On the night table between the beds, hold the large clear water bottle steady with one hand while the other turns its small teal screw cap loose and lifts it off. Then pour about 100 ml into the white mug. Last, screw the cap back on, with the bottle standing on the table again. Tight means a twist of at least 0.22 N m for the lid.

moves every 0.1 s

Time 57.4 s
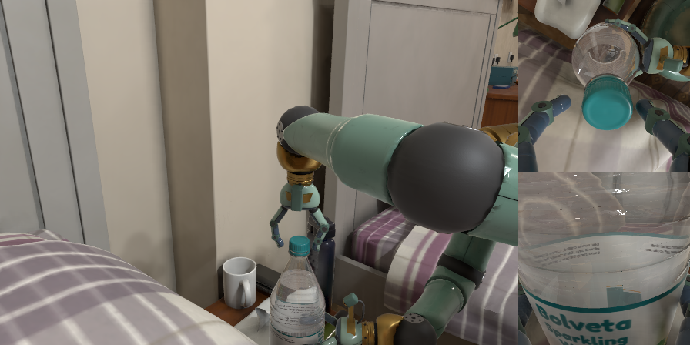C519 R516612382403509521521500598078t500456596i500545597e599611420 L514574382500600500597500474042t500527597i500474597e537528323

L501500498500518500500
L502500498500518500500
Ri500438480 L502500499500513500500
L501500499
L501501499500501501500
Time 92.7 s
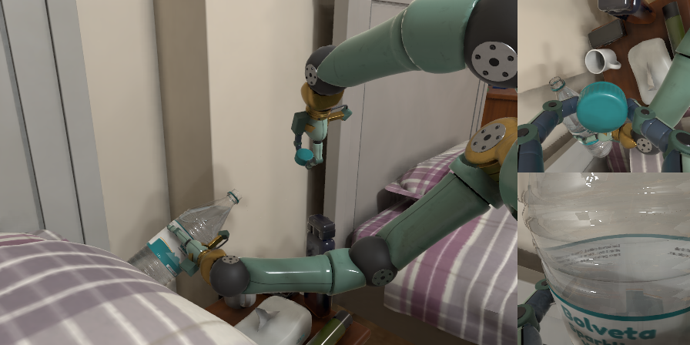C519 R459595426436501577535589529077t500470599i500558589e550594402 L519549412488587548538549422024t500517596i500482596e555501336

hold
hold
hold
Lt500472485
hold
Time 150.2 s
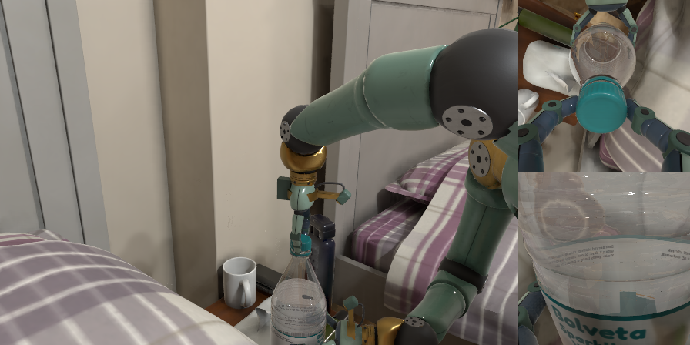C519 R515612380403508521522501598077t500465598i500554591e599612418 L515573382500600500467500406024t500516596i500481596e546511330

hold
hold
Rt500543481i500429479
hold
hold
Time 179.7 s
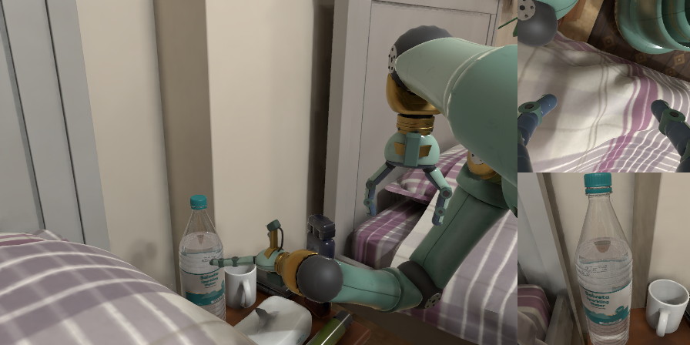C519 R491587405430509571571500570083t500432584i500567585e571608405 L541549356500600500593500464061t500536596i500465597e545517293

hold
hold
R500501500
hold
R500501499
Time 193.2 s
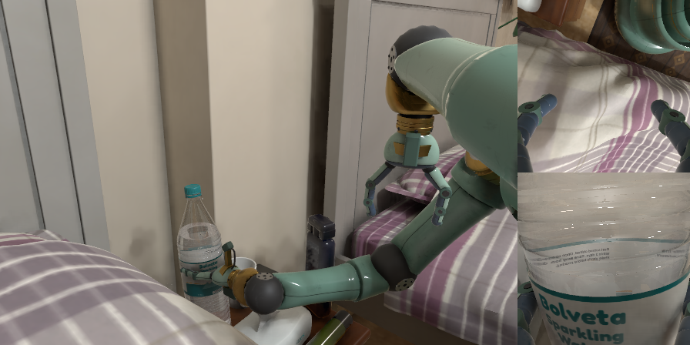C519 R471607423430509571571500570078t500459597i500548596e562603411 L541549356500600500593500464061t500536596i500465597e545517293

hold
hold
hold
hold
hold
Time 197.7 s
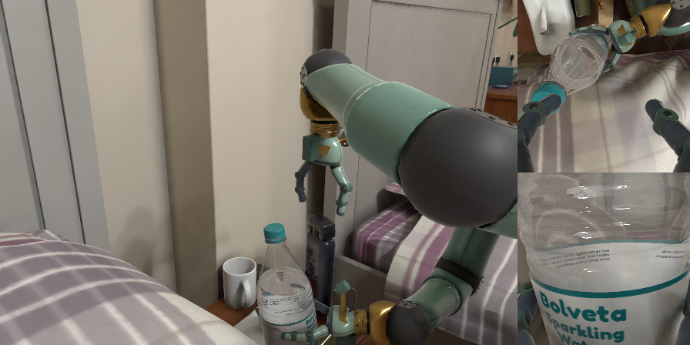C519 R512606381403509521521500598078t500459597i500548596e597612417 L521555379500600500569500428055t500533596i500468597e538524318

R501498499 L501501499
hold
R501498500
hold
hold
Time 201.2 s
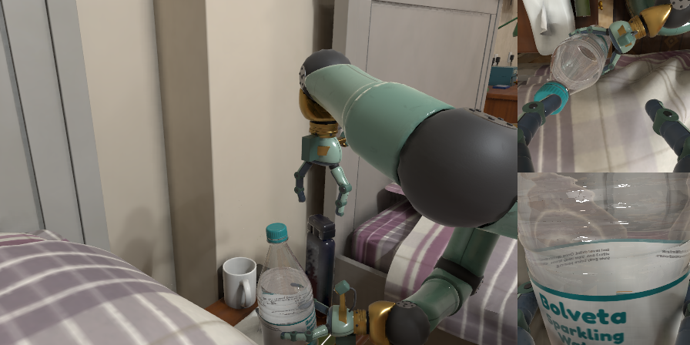C519 R512606381403509521521500598078t500459597i500548596e597611417 L521556379500600500569500428055t500533596i500467597e538524318

hold
hold
hold
hold
hold
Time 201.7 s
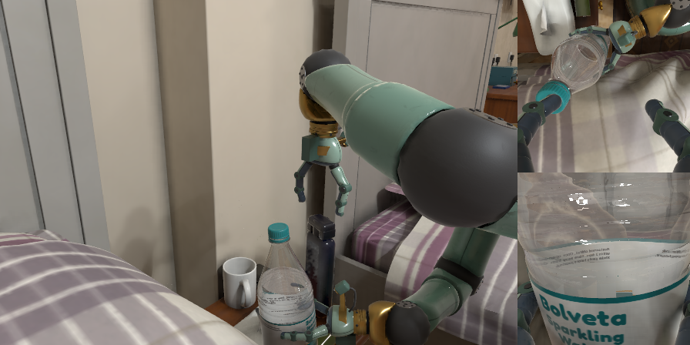C519 R512606381403509521521500598078t500459597i500548596e597611417 L521556379500600500569500428055t500533596i500467597e538524318

hold
hold
R500501500
R500504500
R500506501
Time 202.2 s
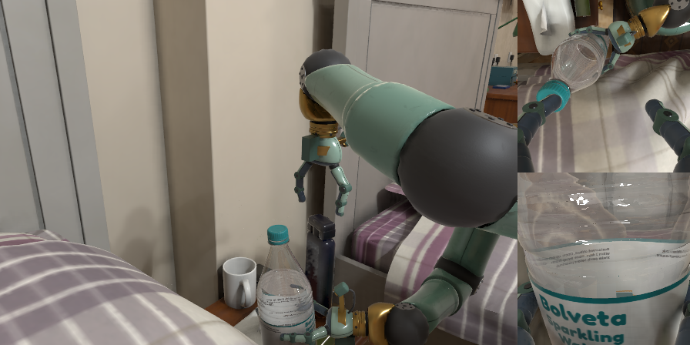C519 R512607381403509521521500598078t500459597i500548596e597611418 L521556379500600500569500428055t500533596i500467597e538524318

R500506501
R500506501
R500505500
R500504499
R501503499 L501501499
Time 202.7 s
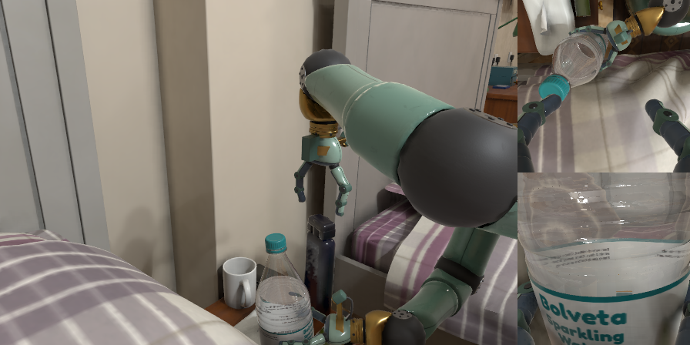C519 R511611382403509521521500598078t500459597i500548596e597611418 L521555379500600500569500428055t500533596i500467597e538524318

R502502499 L500503500
R503502499 L498506501t500498500i500502500
R505502499 L497509502t500499500i500501500
R506502498 L496511502t500499500
R506502498 L495512502t500494500i500508500
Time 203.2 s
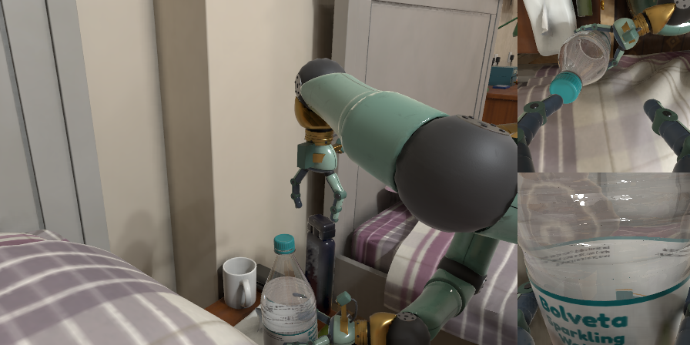C519 R513611381403508521521500598078t500459597i500548596e598611418 L519559380500600500569500428053t500532596i500468597e537526320

R506502498 L495512502t500501500i500501500
R506502498 L496511502t500492499i500513498
R505502499 L496511502t500502500i500498500
R503502499 L496511502t500502500
R502502499 L497510502
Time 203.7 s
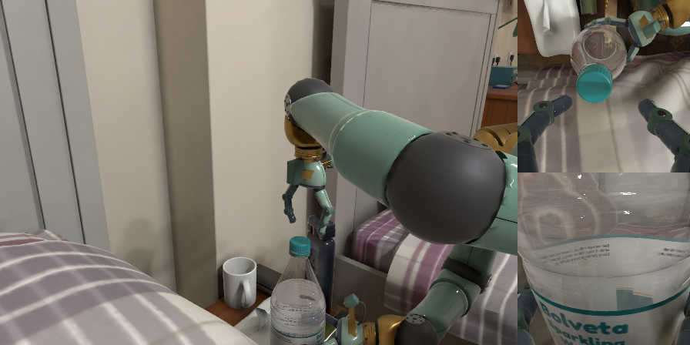C519 R516612381403508521521500598078t500459597i500548596e600611418 L516565381500600500569500428045t500529596i500473597e536530322

L498507501
L499505500
L500503499
hold
hold
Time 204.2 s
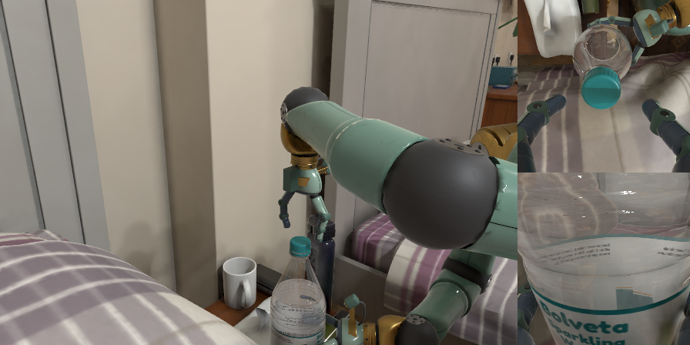C519 R516612381403508521521500598078t500459597i500548596e600611418 L515567382500600500569500428049t500531596i500470597e536531322

hold
hold
L501501499t500499500i500501500
L501506499t500495500i500507500
L501511499t500497500i500502500
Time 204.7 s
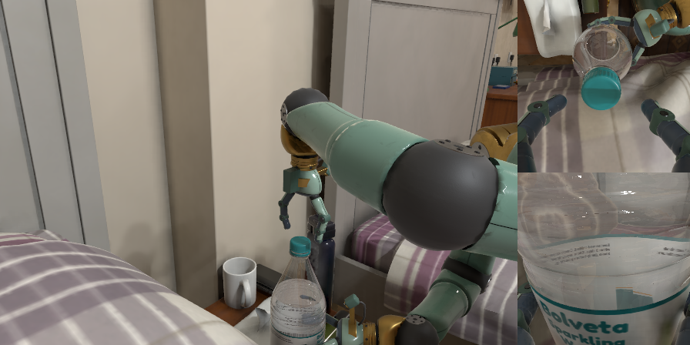C519 R516612381403508521521500598078t500459597i500548596e600611418 L515568382500600500569500428046t500529596i500472597e536532322

L500512499t500486498i500520496
L500512499t500499500i500501500
L501510499i500497500
L501507499i500493501e500498502
Lt500502500i500496500
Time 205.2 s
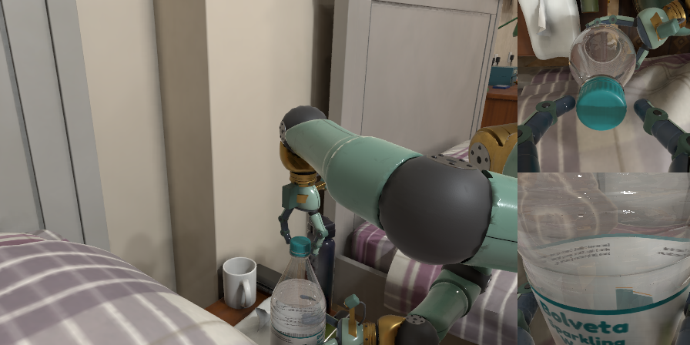C519 R516612381403508521521500598078t500459597i500548596e600612418 L515574382500600500570500428039t500526596i500476597e535534322

Li500499500
L502501499
Lt500495500i500505500
hold
Lt500495500i500505500
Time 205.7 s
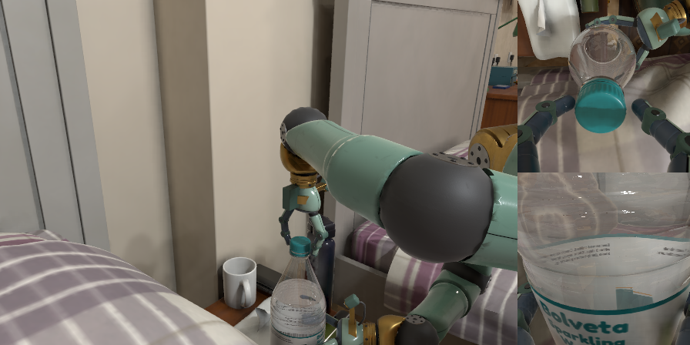C519 R516612381403508521521500598078t500459597i500548596e600612418 L515574382500600500569500428035t500523596i500477597e535534322

Lt500495500i500505500
Lt500495500i500501500
Lt500495500
Lt500493498i500513497
Lt500478489i500535481
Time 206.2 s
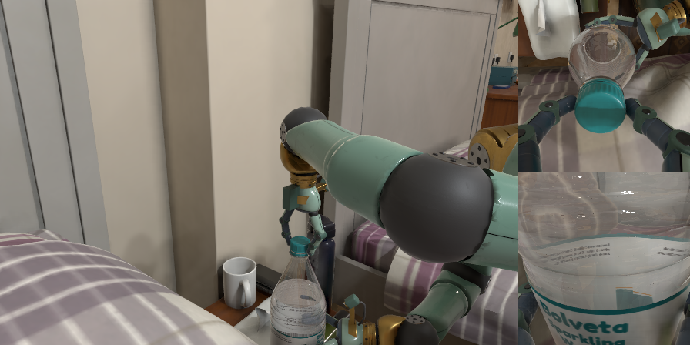C519 R516612381403508521521500598078t500459597i500548596e600612418 L515574382500600500569500428028t500518597i500479597e535534322

Lt500467477i500545461
Rt500546487i500429479 Lt500465472i500544454
L501500499500498500500t500465472i500544454
L501500499500495500500
L501500499500492500500
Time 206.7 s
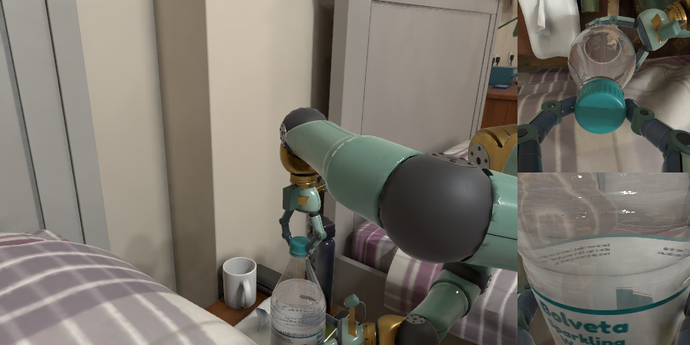C519 R516612381403508521521500598078t500459597i500548596e600612418 L515574382500600500572500430024t500516595i500481596e535534322

L501500500500489500500
L501500500500488500500
L501500499500487501500
L501500499500487501500
L501500499500487500500
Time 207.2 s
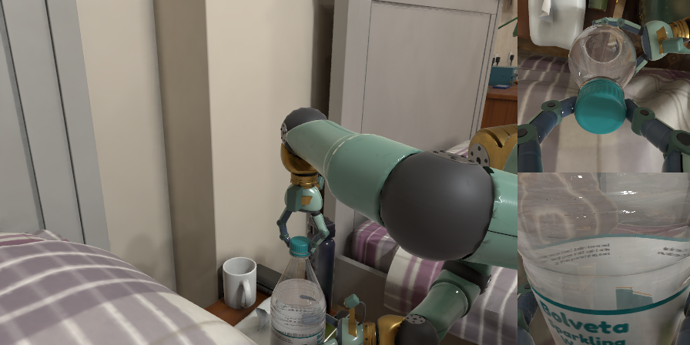C519 R516612381403508521521500598078t500459597i500548596e600612418 L515574382500600500585500448024t500516595i500481596e535533322

L501499499500487500500
L501499499500488500500
L501500499500488500500
L501500499501488500500
L501499499501487500500
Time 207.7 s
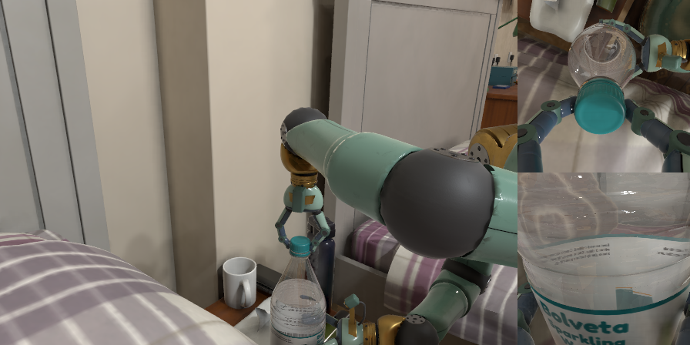C519 R516612381403508521521500598078t500459597i500548596e600612418 L515574382500600500595500469024t500515595i500481596e536533322

L500499499500486500500
L500500500500485500500
L501500500500484500500
L501499499500484500500
L501499499500483500500
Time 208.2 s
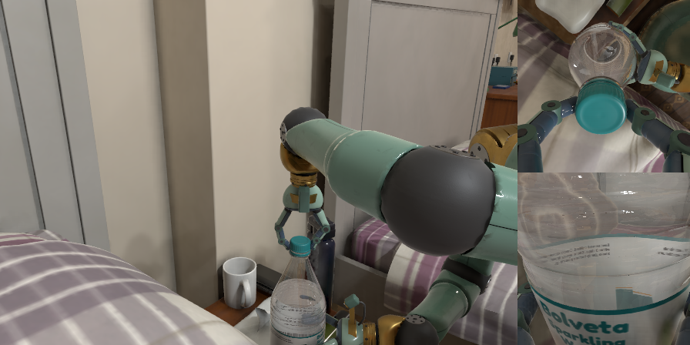C519 R516612381403508521521500598078t500459597i500548596e600612418 L515574382500600500600500498024t500516595i500481596e536532322

L501500499500487500500
L501500499500494500500
hold
hold
hold
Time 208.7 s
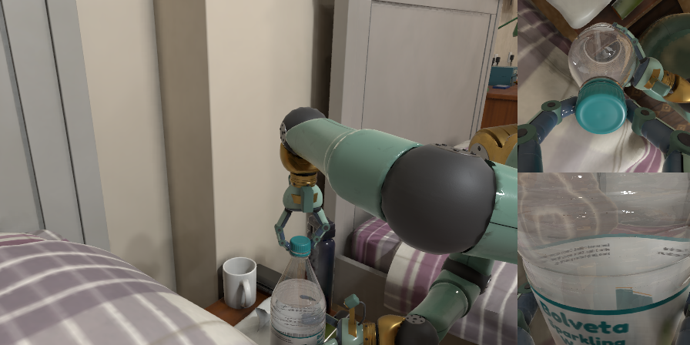C519 R516612381403508521521500598078t500459597i500548596e600612418 L515574382500600500600500510024t500516595i500481596e536532322

L501500499500486501500t500467475i500544459
Ri500428478 L501499499500471500500t500468478i500543463
L501499499500461500500t500470480i500542466
L500499500500454500500t500471481i500541468e503491502
L501499500500450500500t500471482i500541470
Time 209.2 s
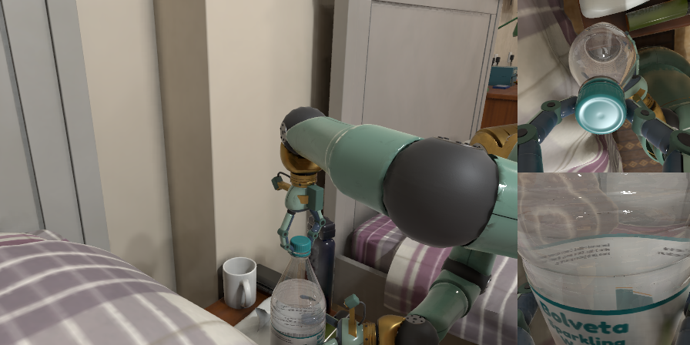C519 R516612381403508521521500598078t500459597i500548596e600612418 L515574382500600500579500562024t500516595i500481596e536530323

L501500499500448500500t500472483i500540471
L501500499500447500500t500472484i500540472
L500499499500447501500
L500499499500447501500t500473484
L500500499501447500500e504488503
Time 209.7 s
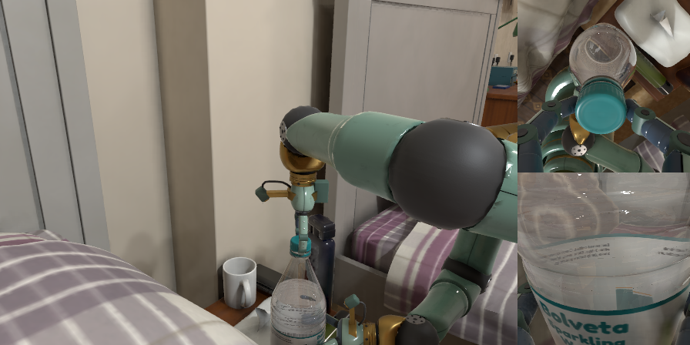C519 R516612381403508521521500598078t500459597i500548596e601611418 L515574382500600500490500600024t500516595i500481596e537527323

L500499499501447500500i500539473
L501499499500447500500
L501499499500447500500
L501499499500447500500
L501499499500447500500
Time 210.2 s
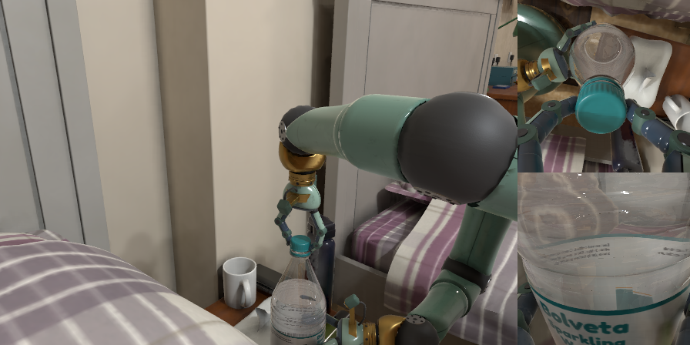C519 R516612381403509521521500598078t500459597i500548596e601612418 L515574382500600500410500544024t500516595i500481596e539522325

L501499499500447500500
L501499499500447500500
L501498499500447500500
L501498499501447500500
L502498498501447501500
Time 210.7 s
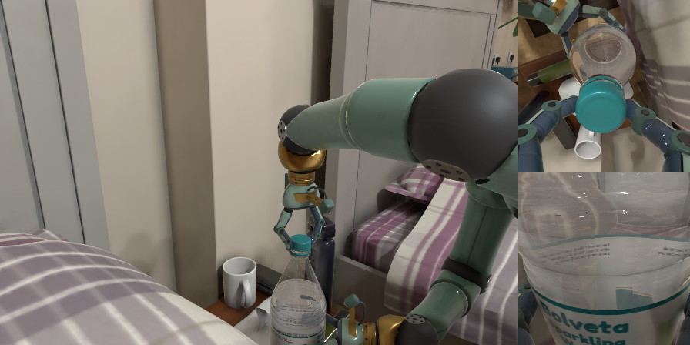C519 R516612381403508521521500598078t500459597i500548596e601611418 L514573382500600500415500447024t500516595i500481596e541518326

L502499498500447500500e508486507
L501501499500450500500
L501501499500469500500
hold
hold
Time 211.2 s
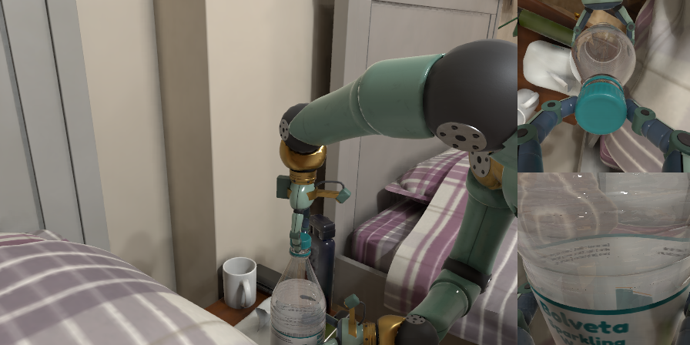C519 R516612381403508521521500598078t500459597i500548596e600611418 L515573382500600500467500406024t500516595i500481596e544513328

L501500499500500500500
hold
hold
L501497499
L501492499
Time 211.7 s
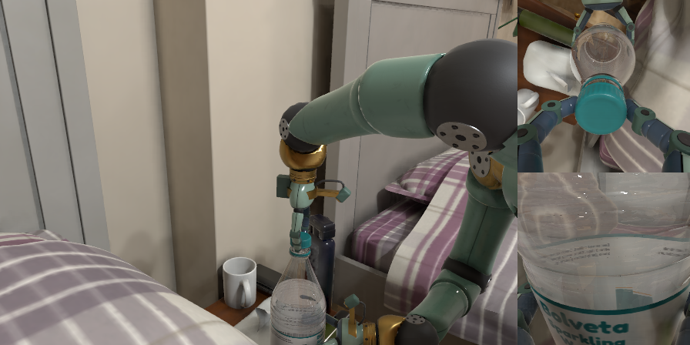C519 R516612381403508521521500598078t500459597i500548596e600611418 L515572382500600500467500406024t500516595i500481596e544513328

L502487500
L504483502
L508481504
R501500499 L512481507
R501497499 L513482511502497500500
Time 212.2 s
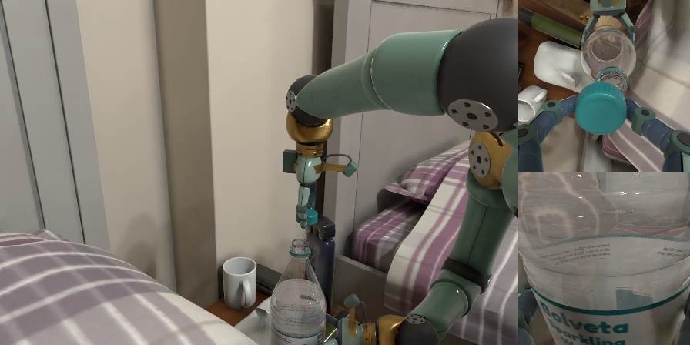C519 R516612381403509521521500598078t500459597i500548596e600611418 L518563384500600500467500406024t500516595i500481596e547509329

R501493499 L512485514504494499500
R500486500 L510489515506492499500
R500480500e493500502 L508492514508490499500
R500477499 L505494513508489499500
R500477499 L503496513508488499500
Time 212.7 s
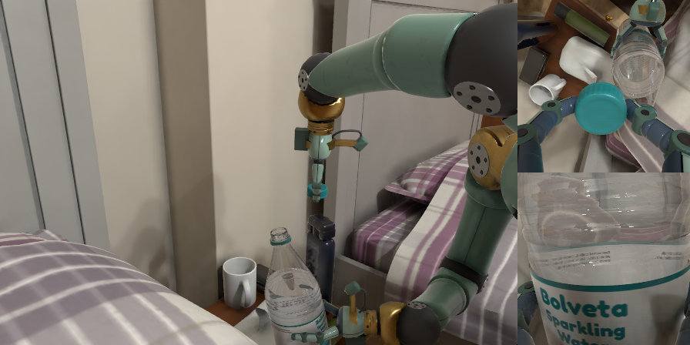C519 R516605381403509521521500598078t500459597i500548596e599612418 L522556393501599512483512402024t500516595i500481596e549506331

R500476499 L503497513508488499500
R501475499 L502497513509489499500
R501473499 L501497513509489499500
R499472500 L500497513508488499500
R494471502500502500500 L500496513508488499500
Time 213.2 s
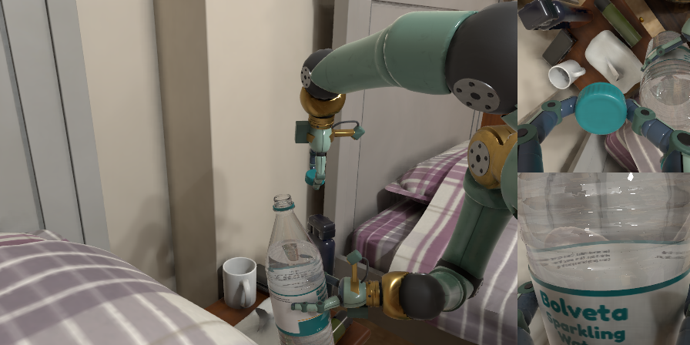C519 R515590381403509522522500598078t500459597i500548596e593612415 L522554402498596529508529405024t500516595i500481596e550506333

R489472504500503500500 L499495512509488499500
R481476507501505501500 L498495512509488499500
R474481510501507501500 L498495512509488499500
R470487512500507500500 L497494512509488499500e506495506
R469492513500508500500 L497494511509488499500e512490510
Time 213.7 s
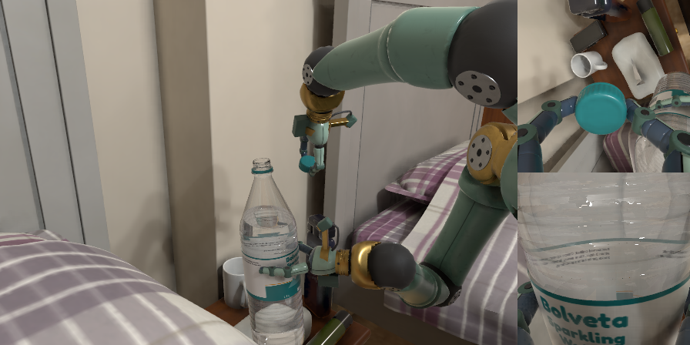C519 R503581386405509531531500595078t500459597i500548596e582611410 L520551409493590542528542414024t500516595i500481596e552504334

R468496515500509500500 L499495509507490499500e512491510
R468498517500508500500 L499497505505493500500e508495507
R470498520500508500500 L499499502503496500500e504498504
R472498522501509501500 L501500499
R474498525501509501500
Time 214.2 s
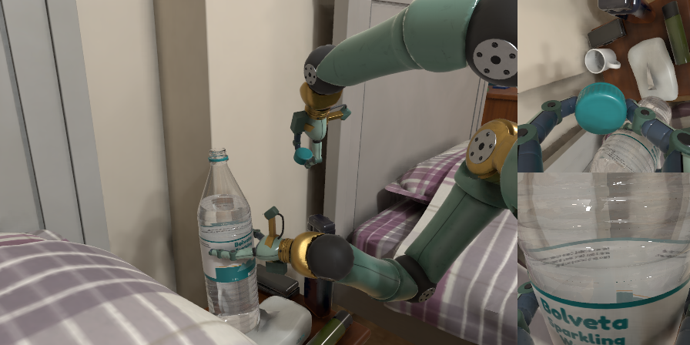C519 R484580398413508548548500588078t500459597i500548596e568606408 L518549412488587548538549421024t500516595i500481596e556501337

R477499528500509500500
R480500530500509500500
R481500531500508500500e483489509
R482500532500508501500e484489510
R483500533499508502500e485489508
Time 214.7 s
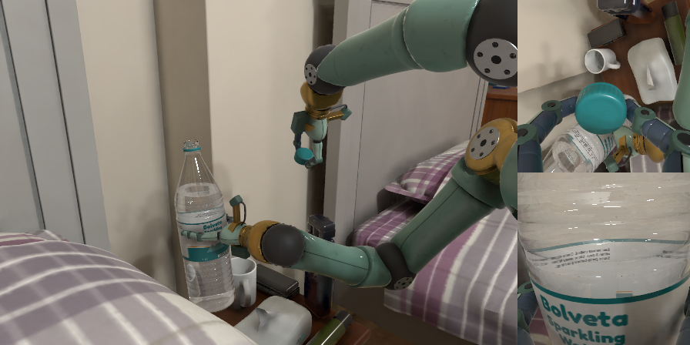C519 R472581416422508562562501578078t500459597i500548596e560601412 L518549412488587548538549421024t500516595i500481596e556501337

R485501532497507503500e487489506
R486502529495506505500e489490505
R491503521494504508500
R495503514493502510500i500427477
R497503510491501511500
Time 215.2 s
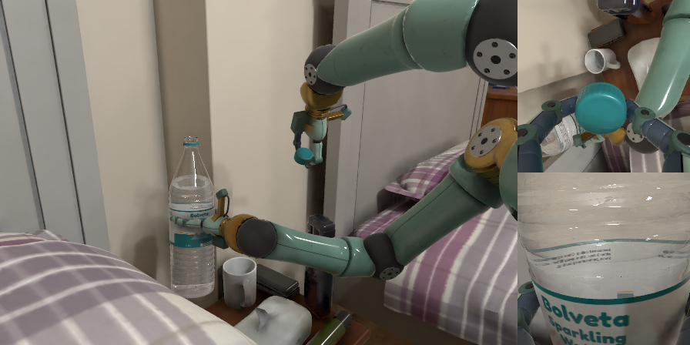C519 R466584430426506567567519572078t500460597i500549595e558599414 L518549412488587548538549421024t500516595i500481596e556501337

R497503508491501510500
R496504506491501510500
R496503504492501511500t500543488
R496503503491501511500
R495503501491501511500
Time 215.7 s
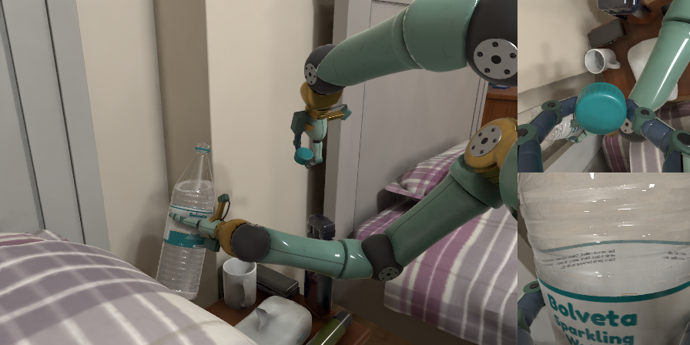C519 R463587433426503568563541566078t500464597i500553594e557599412 L518549412488587548538549421024t500516595i500481596e556501337

R495502499491500511500t500539489
R496502498491500511500
R496501496491501511500
R496501495490501511500
R496501495490501512500
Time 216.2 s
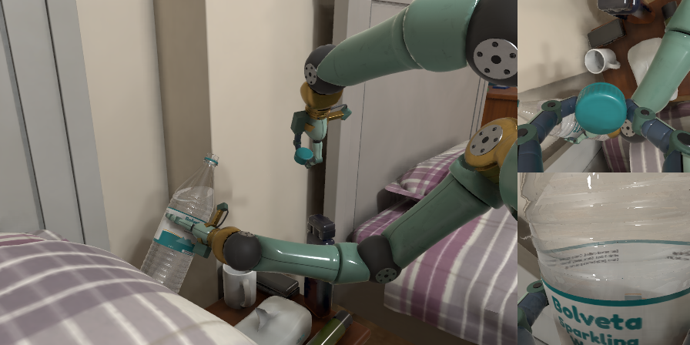C519 R460589432427500568551566555078t500466597i500555592e554597408 L518549412488587548538549421024t500516595i500481596e556501337

R497502495491501512500
R497502495491501511500t500535489i500419479
R498502495491501511500
R498504495491501511500
R498506495492500510500
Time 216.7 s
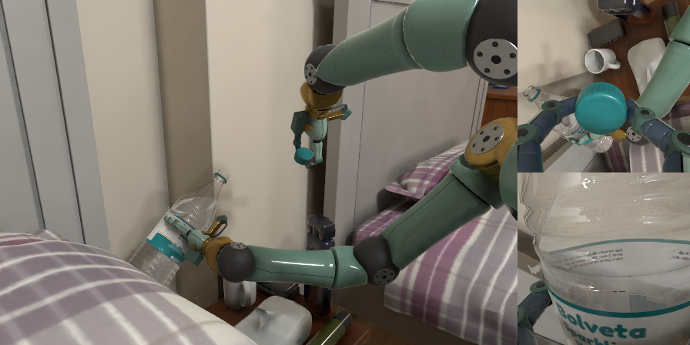C519 R458592429428497570539582543078t500469597i500557590e552596405 L518549412488587548538549421024t500516595i500481596e556501337

R498506496492500510500i500417479
R499507496492501509500
R499507496493501508500i500415479
R499507497494500508500
R499505498495500506500
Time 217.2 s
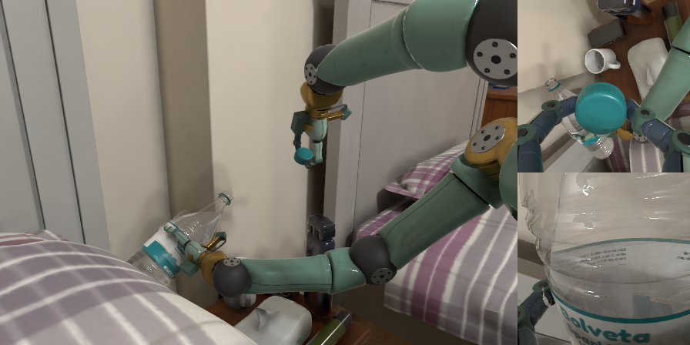C519 R457597428429496571526591532078t500470597i500559589e551595404 L518549412488587548538549421024t500516595i500481596e556501337

R500503499497501504500
R501500499498500503500
hold
hold
R501498500499500502500
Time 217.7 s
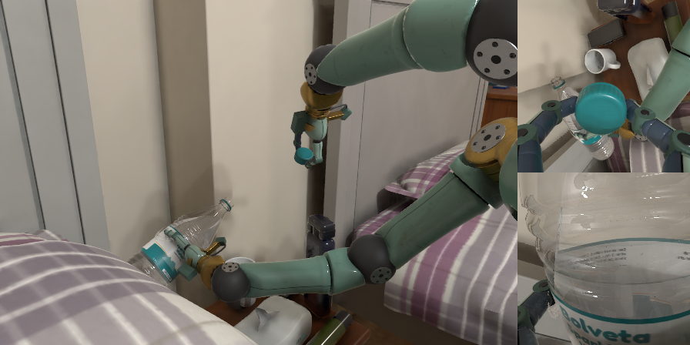C519 R457598427429496571524593529078t500470597i500559589e550594403 L518549412488587548538549421024t500516595i500481596e556501337

hold
R501497499
hold
hold
hold
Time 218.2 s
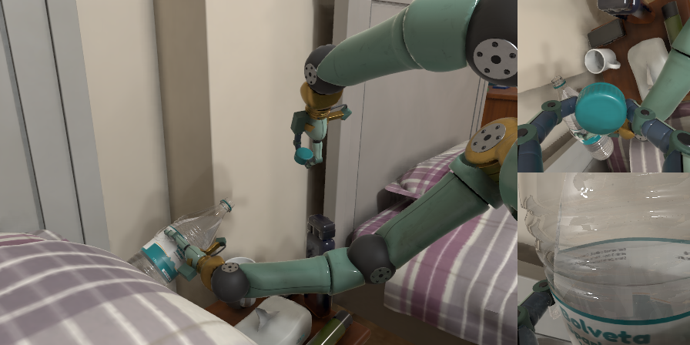C519 R457599427430496571523593529078t500470597i500559589e550594403 L518549412488587548538549421024t500516595i500481596e556501337

hold
hold
hold
hold
hold
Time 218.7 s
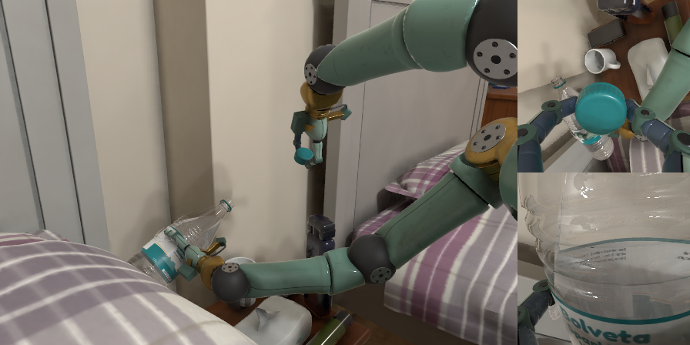C519 R457599427429496571523593529078t500470597i500559589e550594403 L518549412488587548538549421024t500516595i500481596e556501337

hold
hold
hold
hold
hold
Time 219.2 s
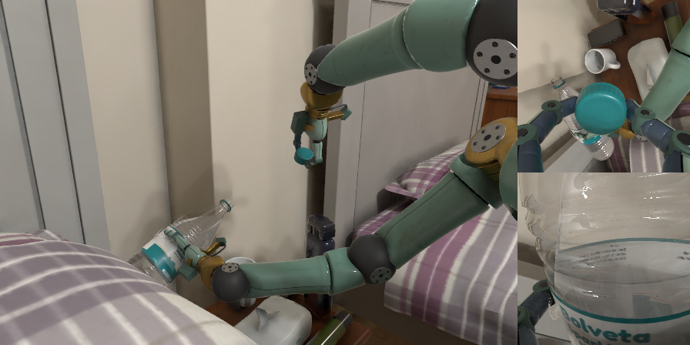C519 R457599427429496571523593529078t500470597i500559589e550594403 L518549412488587548538549421024t500516595i500481596e556501337

hold
hold
hold
hold
hold
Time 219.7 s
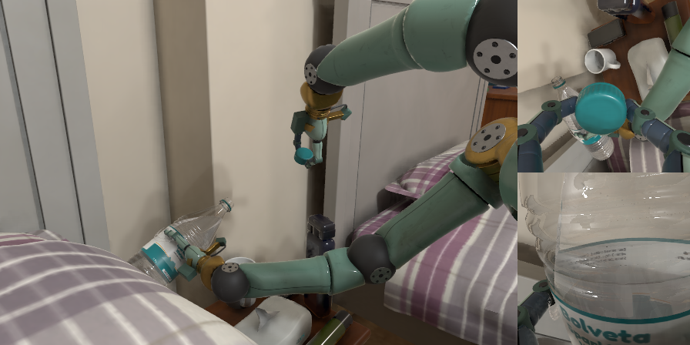C519 R457599427430496571523593529078t500470597i500559589e550594403 L518549412488587548538549421024t500516595i500481596e556501337

hold
hold
hold
hold
hold
